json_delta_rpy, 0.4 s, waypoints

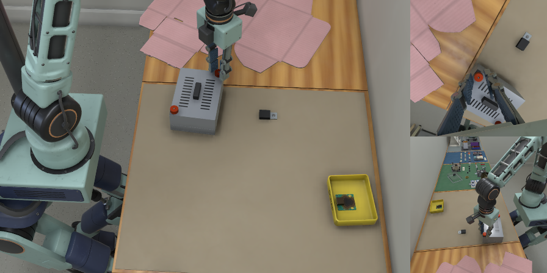R 386 239 92, 0 0 -100, 70 -72 0, 29. Base. Camera 417 -712 1176, -4 56 -82, 100 6 -1

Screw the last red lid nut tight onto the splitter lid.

{"arm": {"position": {"x": -0.2, "y": 0.0, "z": -0.1}, "rotation": {"roll": 0.4, "pitch": 0.2, "yaw": -49.3}, "grip": 0.14}, "base": {"forward": -0.1, "left": 0.0, "turn_left": 0.0}}
